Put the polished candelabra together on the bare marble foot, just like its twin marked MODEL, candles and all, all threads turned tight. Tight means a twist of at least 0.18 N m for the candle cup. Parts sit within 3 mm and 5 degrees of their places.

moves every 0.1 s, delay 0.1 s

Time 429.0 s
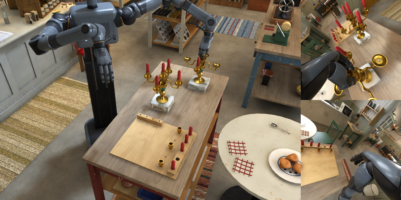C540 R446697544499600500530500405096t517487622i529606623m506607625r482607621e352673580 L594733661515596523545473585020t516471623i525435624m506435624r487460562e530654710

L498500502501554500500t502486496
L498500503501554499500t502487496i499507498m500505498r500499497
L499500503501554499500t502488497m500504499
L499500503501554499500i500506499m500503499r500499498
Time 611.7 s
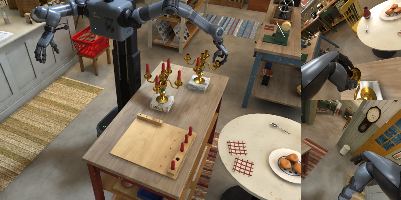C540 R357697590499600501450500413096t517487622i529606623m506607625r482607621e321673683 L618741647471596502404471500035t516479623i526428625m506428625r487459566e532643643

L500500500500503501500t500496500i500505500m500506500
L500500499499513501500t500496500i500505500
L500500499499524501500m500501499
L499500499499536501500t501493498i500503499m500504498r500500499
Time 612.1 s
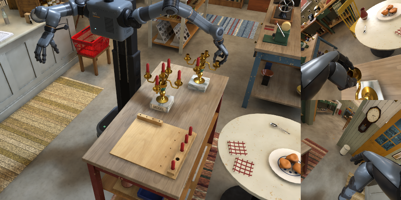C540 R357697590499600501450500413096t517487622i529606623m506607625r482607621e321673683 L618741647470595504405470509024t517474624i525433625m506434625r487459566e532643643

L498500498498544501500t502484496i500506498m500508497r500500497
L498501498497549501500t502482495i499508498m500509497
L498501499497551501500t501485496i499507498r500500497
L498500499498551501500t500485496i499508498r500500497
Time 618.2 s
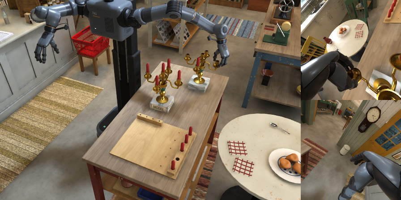C540 R357697590499600501450500413096t517487622i529606623m506607625r482607621e321673683 L617742647479595522438469572036t517479624i526427625m506427624r487460566e537650645

L501500502502451499500
L501500502502454498500
L502499502502462498500
L501499501501470499500
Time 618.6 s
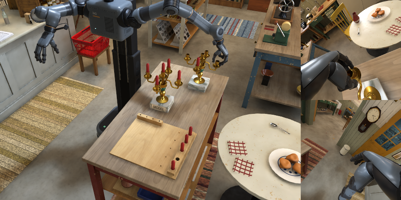C540 R357697591499600501450500413096t517487622i529606623m506607625r482607621e321673683 L618742647470595505405470512036t517479624i526427625m506427624r487460566e533643644

L500500501501482500500
hold
hold
hold
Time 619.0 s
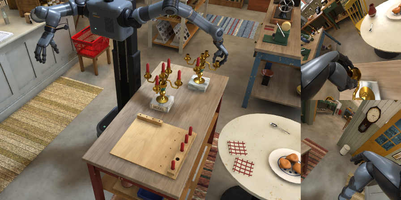C540 R357697590499600501450500413096t517487622i529606623m506607625r482607621e321673683 L618741647470595499405470491036t517479624i526427625m506427624r487460566e532643642

Lt500495500i500505500m500504500
L500500500499501500500
Lt500495500i500505500m500504500
L500500500500503500500t500495500i499505500m500504500
L500500499500513500500m500504500
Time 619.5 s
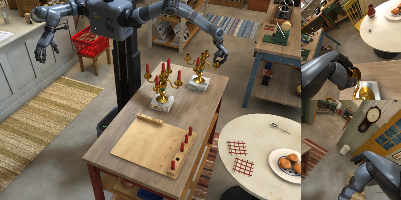C540 R357697590499600501450500413096t517487622i529606623m506607625r482607621e321673683 L618741647470595499405470493026t517474624i525432625m506431624r487460566e532643642

L500500499499524501500m500504500
L499500499499535501500t501494498i500503499m500502499r500500499
L499500498498543501500t501487496i500506498m500505498r500500497
L499500498498549501500t501486496
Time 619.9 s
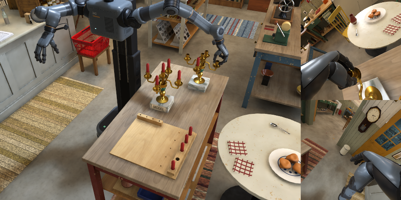C540 R357697590500600501450500413096t517487622i529606623m506607625r482607621e321673683 L618741647471595511410469532022t517472624i525435625m506433624r487460566e533644644

L498500499498553501500t500486496i500506498m500506498r500500497
L498499499497554501500r500500497
L499500499497554502500t500487497r500500497
L499500499498554502500i500505499r500500497
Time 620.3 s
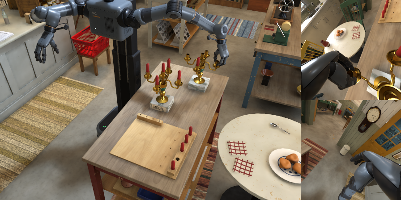C540 R357697590500600501450500413096t517487622i529606623m506607625r482607621e321673683 L617742647486595527461470587020t518472623i525436624m506434624r487460562e538650645

L498499500498554501500
L498499500498553501500t499488497m500504499r500499497
L498499500498554502500t499489497
L499500501499554502500t499490497i500504499m500504499r500499498
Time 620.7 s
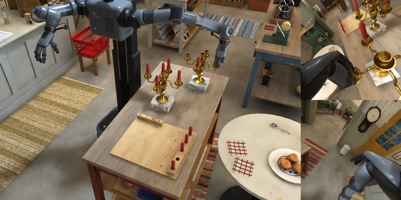C540 R357697591500600501450500413096t517487622i529606623m506607625r482607621e321673683 L617742647509596527537472588021t518472624i525435624m506434624r487459559e542660647

L499500502499554501500t499491497m500503499r500499498
L499500502498554501500
L499499503498553502500r500499499
L500500503499553502500t499490498m500504499
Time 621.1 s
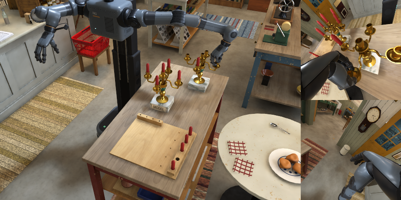C540 R357697591500600501450500413096t517487622i529606623m506607625r482607621e321673683 L617742647524596511591473533021t517472623i525435624m506433624r487458556e545666650

L501500503499554501500t500488497i500505499m500505498
L501500503499554501500
L501500503498554501500
L501500503498554501500t500489497
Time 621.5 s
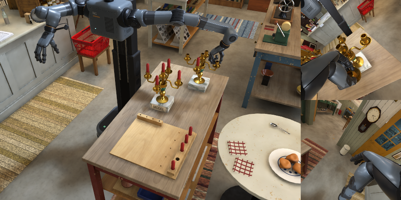C540 R357697590499600501450500413096t517487622i529606623m506607625r482607621e321673683 L617742647523597489586474457020t517472623i525436624m506434624r486458556e544664648

L501500502499554501500i500504499
L501500502499554501500m500504499
L501500501498553501500
L502500501498554501500
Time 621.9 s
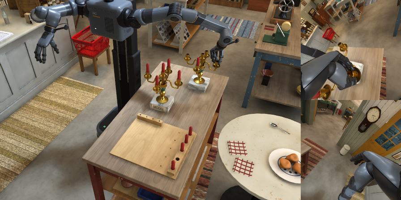C540 R357697590499600501450500413096t517487622i529606623m506607625r482607621e321673684 L618742647506596474528473408020t516472623i525436624m506434624r486458556e540654645

L501500501498554501500e490477502
L501500500498554500500
L501501500498552500500
L501500501499545500500
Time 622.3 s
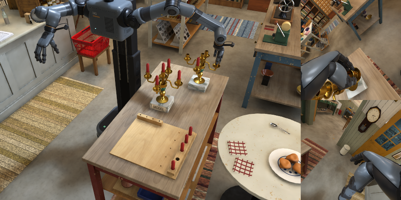C540 R357697590499600501450500413096t517487622i529606623m506607625r482607621e321673683 L618741647484596477452472417020t517472623i525436624m506434624r486458556e535645646

L500500500499536500500
L500501500499521500500
L499500501
L499500501
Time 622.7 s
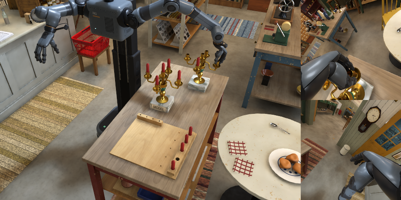C540 R357697590499600501450500413096t517487622i529606623m506607625r482607621e321673683 L618742647475596485421472445020t517471623i525435624m506433624r486458556e534641648

hold
hold
Lt500492498i500503499m500504499
L499500501500498500500t500497500i500501500m500501500
L499500501500486500500t500501500i500499500m500499500
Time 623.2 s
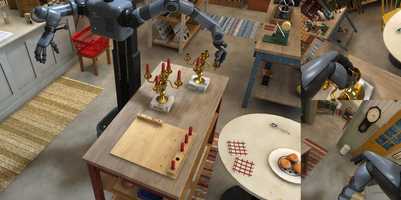C540 R357697590499600501450500413096t517487622i529606623m506607625r482607621e321673683 L618741647476596485422472445021t517471623i525435624m506433624r486458556e534641648

L498500501501472500500t500501500i500499500m500499500
L497500502502460500500t500502500i500498500m500498500
L497500502502453499500t500503500i500498500m500498500
L498500501502450499500t500506500i501495500m500495500r500501502
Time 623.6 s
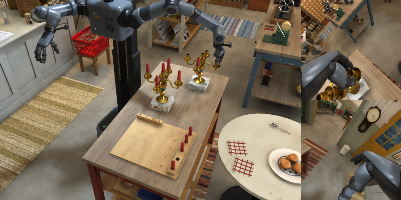C540 R357697590499600501450500413096t517487622i529606623m506607625r482607621e321673683 L618742647485596477455472415025t516473623i525432625m506431625r486458556e534643646

L498499501502449499500i501494500m500497500r500501505
L498499501502449499500r500501505
L498500500502449499500i500498500r500501505
L498501499502449499500i500501500r500501505
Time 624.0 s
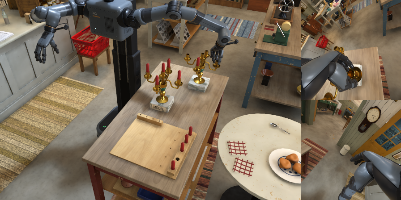C540 R357697590500600501450500413096t517487622i529606623m506607625r482607621e321673683 L617742647506596474527474407035t516479623i526426625m506427625r487459561e538651645

L499500499502449499500i500501500r500501505
L499500498502449499500
L498500498502449499500
L499500498502449498500
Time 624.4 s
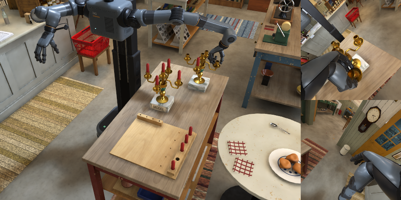C540 R357697590500600501450500413096t517487622i529606623m506607625r482607621e321673683 L617742647522597489585475453035t516479623i526427625m506427625r487460566e543662647

L500500499502449498500
L500500498501449499500
L500500498501449498500
L501500498502449498500
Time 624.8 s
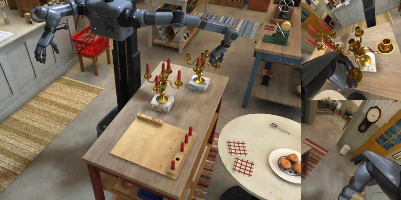C540 R357697590500600501450500413096t517487622i529606623m506607625r482607621e321673683 L617742647524597510593474526035t516479623i526427625m506427625r487460566e545667650

L501500498502449498500
L502500498502449499500
L502500498502449499500
L502500499502449498500
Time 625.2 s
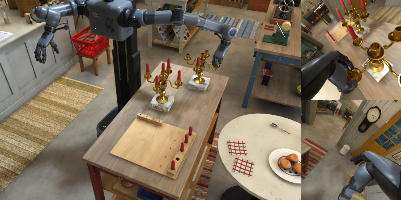C540 R357697590499600501450500413096t517487622i529606623m506607625r482607621e321673683 L617742647511596527548472583035t516479623i526427625m506427625r487460566e544664649

L502500499502450498500
L502499500502454498500
L501499500501462499500
L500500500500478499500
